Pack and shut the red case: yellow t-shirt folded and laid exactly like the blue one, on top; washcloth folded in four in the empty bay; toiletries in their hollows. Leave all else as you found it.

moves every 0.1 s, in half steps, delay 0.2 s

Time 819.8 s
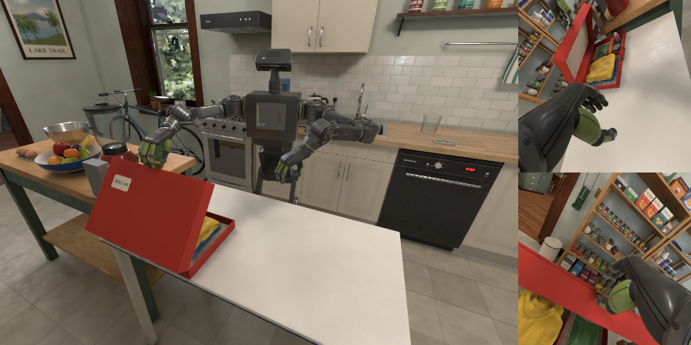C527 R413586441484593467460464416022t515528624i521565625m504565625r488566622l472568609e405568549 L534605456500600500599500513046t515484625i521423625m504422625r488422622l473421610e619570499

R514518532492500503500
R516520533492498503500
R516522533492500503500
R516526533492500503500t500501500
R516526533491500505500
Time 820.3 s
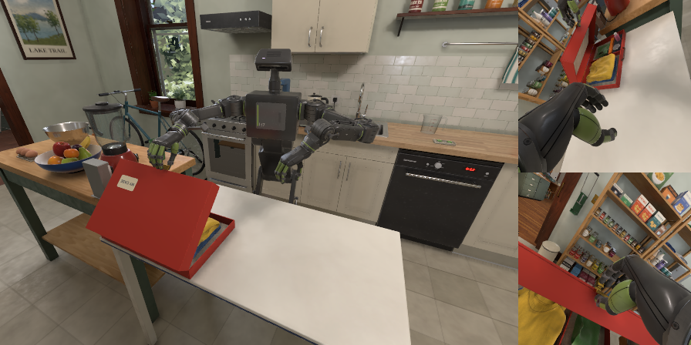C527 R416591448482590461461457419022t515528624i521565625m504565625r488566622l472568609e401573556 L534605456500600500599500513046t515484625i521423625m504422625r488422622l473421610e619570499

R516528533491500505500
R517530531492500503500t500502500e492510523
R513530530492500503500e495514522
R513528530491500505500e497520521
R513532530491500505500t501503500e498518519
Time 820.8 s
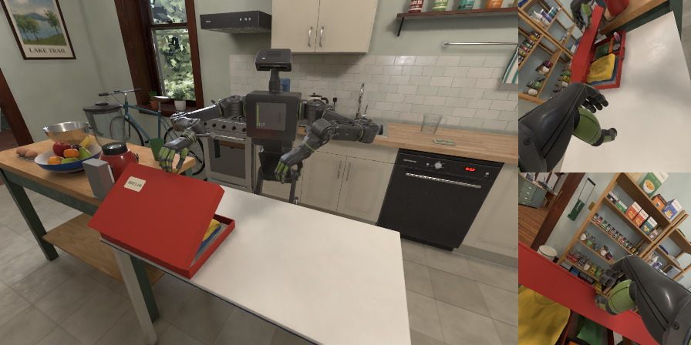C527 R420599457478586453463448423023t515527624i521565625m504565625r488566622l472568609e398578564 L534605456500600500599500513046t515484625i521423625m504422625r488422622l473421610e619570499

R512532527492500503500
R512532527492500503500
R511532525491500505500
R512536523491500505500t500502500
R512536523491500505500
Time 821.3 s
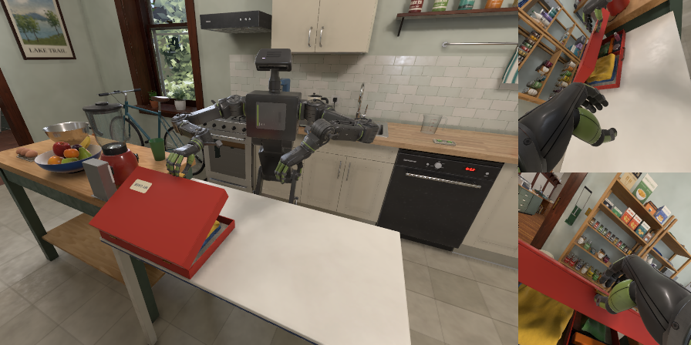C527 R423608464475581446465441427022t516528625i521565625m504565625r488566622l472568609e397582570 L534605456500600500599500513046t515484625i521423625m504422625r488422622l473421610e619570499

R512536523491500505500
R510536522492500503500t499502499
R509534519492500503500
R508532517492502503500
R507530514492502503500
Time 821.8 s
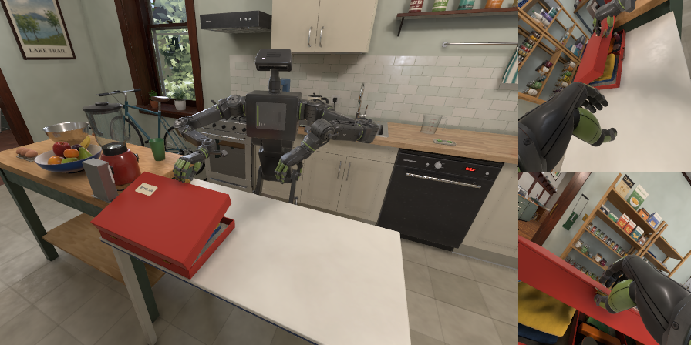C527 R426618469472575440468434432022t515528625i521565625m504565625r488566622l472568609e398589574 L534605456500600500599500513046t515484625i521423625m504422625r488422622l473421610e619570498

R505528513494500504500e504512502
R503524512494500504500
R502520510495500502500t500503499
R503520508495500502500
R503516508
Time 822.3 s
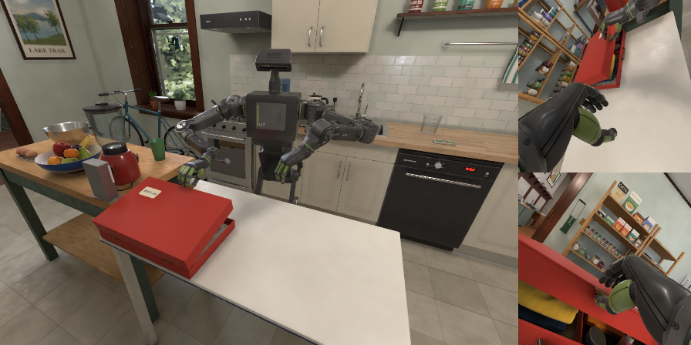C527 R428626473469570435470428437022t515528624i521565625m504565625r488566622l472568609e399593576 L534605456500600500599500513046t515484625i521423625m504422625r488422622l473421610e619570498

R502508505t500502500
R501500503
hold
hold
R501504503497500501500
R502512505
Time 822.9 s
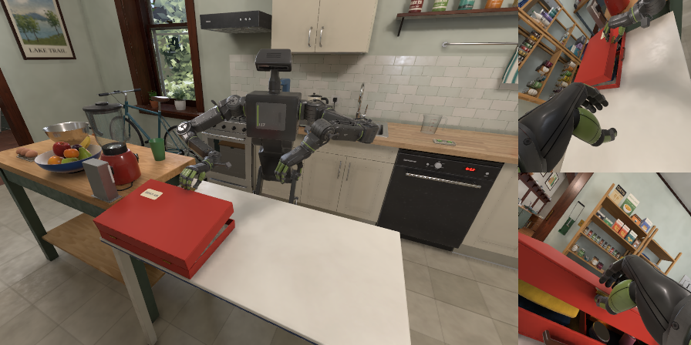C527 R428630474469568433471426439022t515528624i521565625m504565625r488566622l472568609e400596577 L534605456500600500599500513046t515484625i521423625m504422625r488422622l473421610e619570498

R503516508497500503500
R503516508495500502500
R502516505495500502500
R502516505
R502514505497500501500
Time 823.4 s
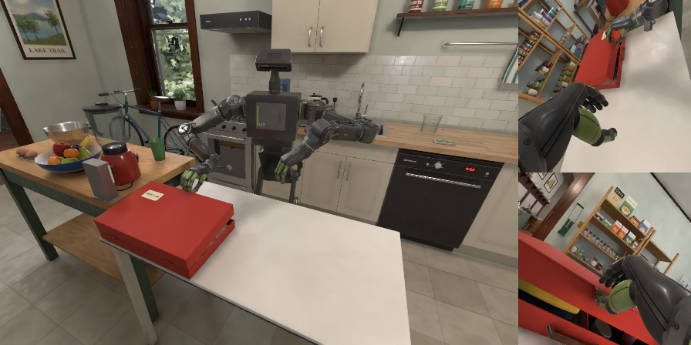C527 R429633475468565431472424441022t515528624i521565625m504565625r488566622l472568609e401598577 L534605456500600500599500513046t515484625i521423625m504422625r488422622l473421610e619570498

R502514505497500503500
R502514505497500501500t500503500
R502512505497500501500
R501510503497500501500
R501510503497500501500
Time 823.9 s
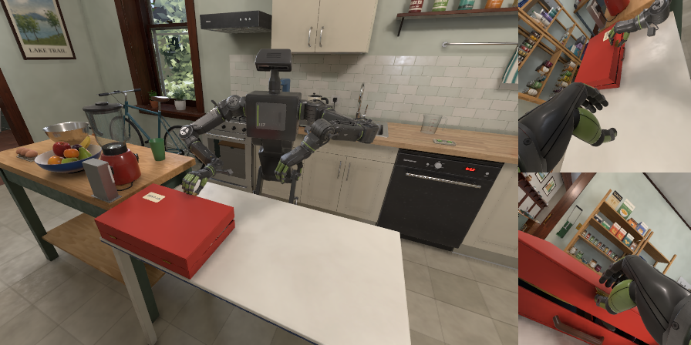C527 R429638476467563430473422443022t515528625i521565625m504565625r488566622l472568609e403601578 L534605456500600500599500513046t515484625i521423625m504422625r488422622l473421610e619570498

R501508503497500501500t500503499
R501506503497500501500
R501506503
R501504503497500501500
R501506503e502500495
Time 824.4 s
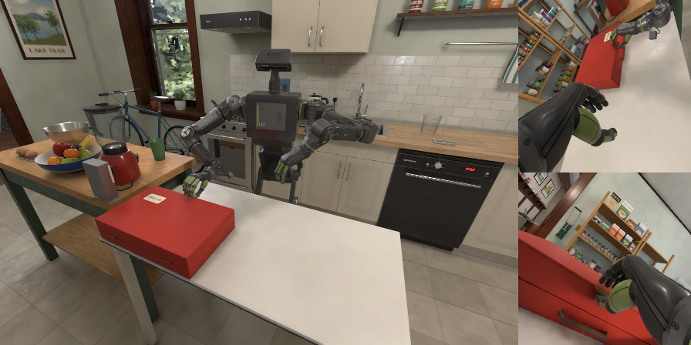C527 R429641476466561428474420445022t515529624i521565625m504565625r488566622l472568609e404603578 L534605456500600500599500513046t515484625i521423625m504422625r488422622l473421610e619570498

R500506504497500501500t500499500
R501504503t500498500
R503506503497500501500
hold
R501502503
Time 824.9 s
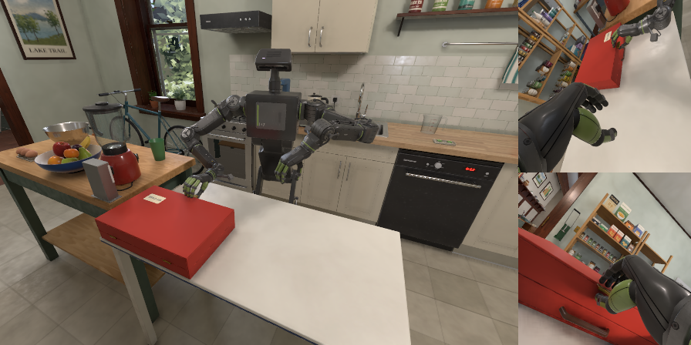C527 R429642477466559427475419447021t515530624i521565625m504566625r488566622l472568609e405604577 L534605456500600500599500513046t515484625i521423625m504422625r488422622l473421610e619570498

hold
Rm500498500
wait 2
R501498503t500487501i500512500m500511500r500512500l500512500 Lt500511500i500489500m500489500r500489500l500489499
R501496503t500475501i500528499m500522500r500525500l498524499 Lt500523500i500477500m500477500r500481500l500482496
R502492505t500466500i500537498m500531499r500528501l497529496 Lt500526499i500477500m500474500r500478500l500480494
R504492511t500471498i500527498m500530499r500526500l500522493
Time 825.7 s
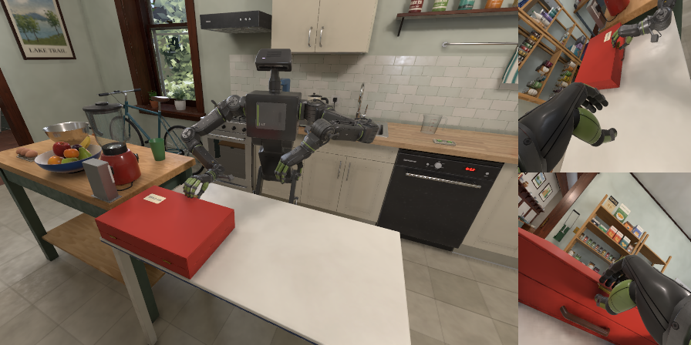C527 R430643477465558426475418448027t515526624i521569626m504568626r488568622l472571609e405604577 L534605456500600500599500513051t515486625i521420625m504420626r488419622l473418610e619570498

R505494518i500512499m500519499r500517499l502513494 Li500493498r500491499l499493497
R507494523i500503500r500510499 Lr500494499l499496498
R510494526
R512492532r500502500 Lt500501500r500498500
R513486534t500499500
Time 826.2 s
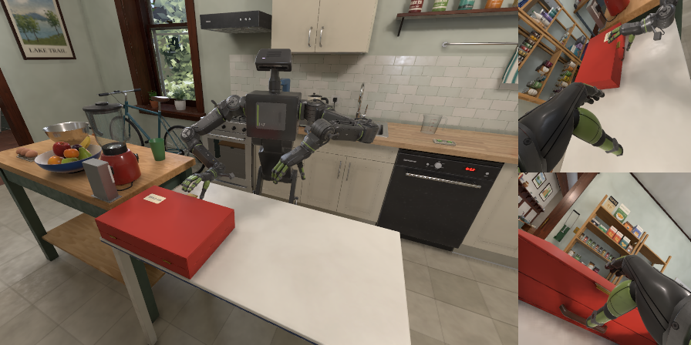C527 R431641480466558426475419448096t515489623i521606624m504606625r487605622l472604602e404604579 L534605456500600500599500513096t515511623i521396624m504394626r487395621l472397603e619570498

R513478534503500499500
R511460525511500496500e483474508
R508446517520500489500e477458503
R506440511523500486500
R506438511523498486500
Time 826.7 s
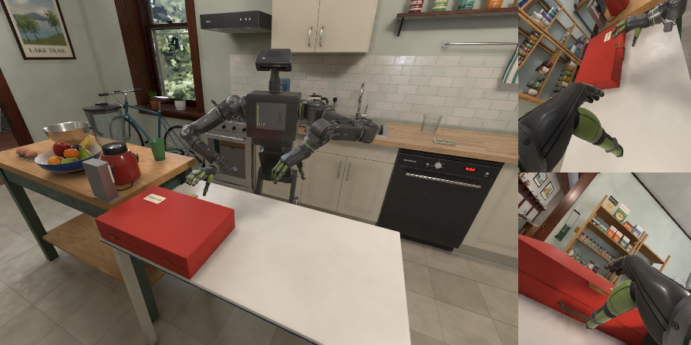C527 R434638488466560427474420446096t515487623i521605625m504607625r487607622l472604602e402601583 L534605456500600500599500513096t515512623i521394624m504394626r487393621l472395602e619570498

R506440511523498486500
R508440512523498486500
R508440512525498487500
R506444511523498486500
R505466509515498491500
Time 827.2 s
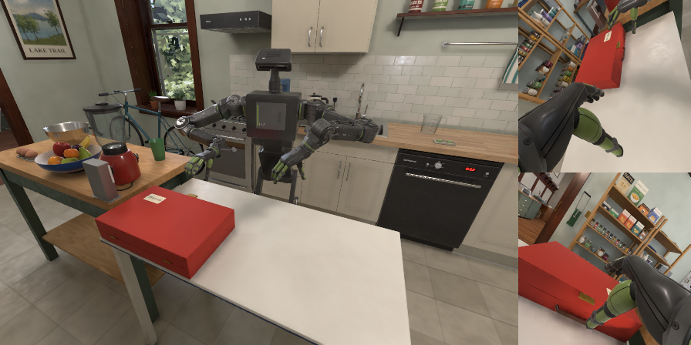C527 R436622491476579444465439429096t515488623i521605625m504607625r487607622l472604602e396589584 L534605456500600500599500513096t515512623i521394624m504394626r487393621l472395602e619570498

R502488505
hold
hold
hold
hold
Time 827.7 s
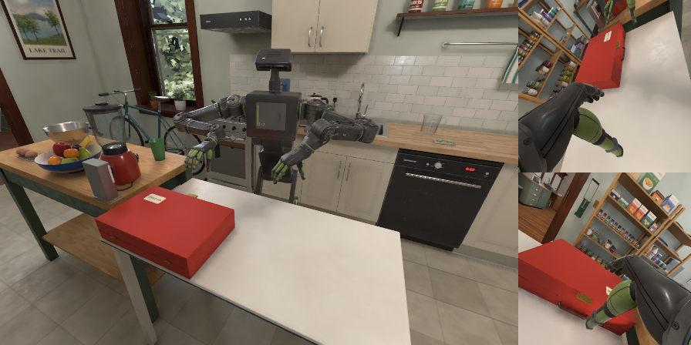C527 R437614493482587454462450422096t515488623i521605625m504607625r487607622l472604602e395584584 L534605456500600500599500513096t515512623i521394624m504394626r487393621l472395602e619570498

hold
hold
hold
hold
hold
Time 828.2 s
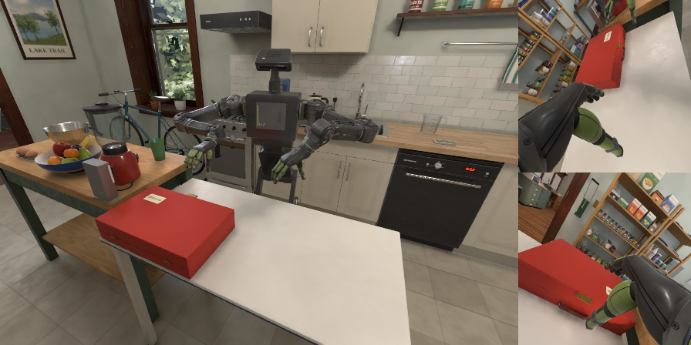C527 R437615493482587453462450422096t515488623i521605625m504607625r487607622l472604602e395584584 L534605456500600500599500513096t515512623i521394624m504394626r487393621l472395602e619570498

hold
hold
hold
hold
hold
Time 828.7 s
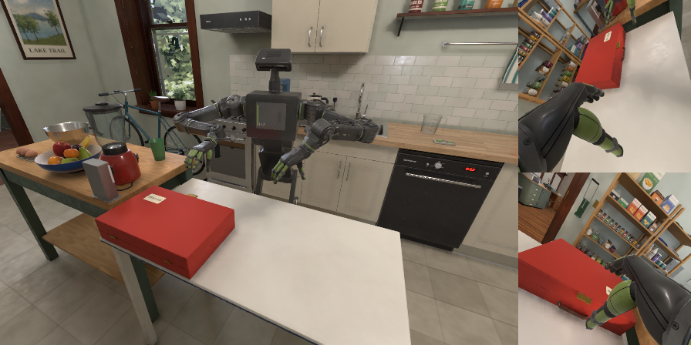C527 R437615493482587453462450422096t515488623i521605625m504607625r487607622l472604602e395584584 L534605456500600500599500513096t515512623i521394624m504394626r487393621l472395602e619570498

done
